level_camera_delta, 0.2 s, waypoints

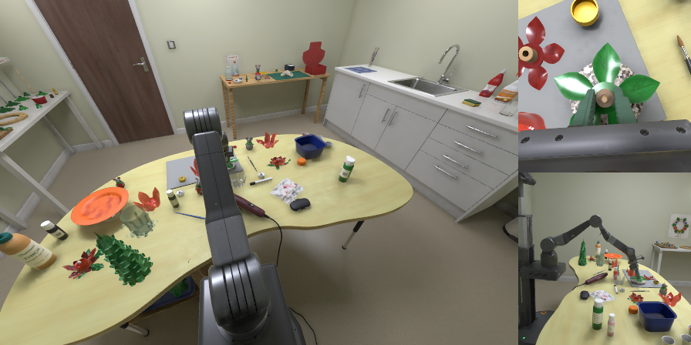R -204 676 886, -4 90 43, 100 0 9, 25. Base. Camera 738, 0 66 75, 100 0 0

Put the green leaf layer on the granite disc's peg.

R500510500500500500497 B500500500
